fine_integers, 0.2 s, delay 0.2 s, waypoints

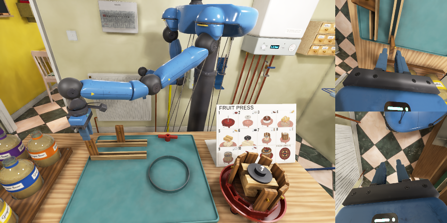R 285 -267 -5, 0 0 -100, 0 100 0, 30. L 706 324 163, -3 -8 -100, 34 94 -8, 24. Base. Camera 625 925 617, -37 -76 -53, -91 41 5
28454,-26694,-453,-7,-31413,8,3003,70579,32430,16296,-5399,-30742,1266,2367,0,0,0

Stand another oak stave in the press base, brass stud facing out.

28448,-26691,-812,-1,-31414,-4,3003,70602,32433,15957,-5563,-30706,1185,2367,-38,11,2
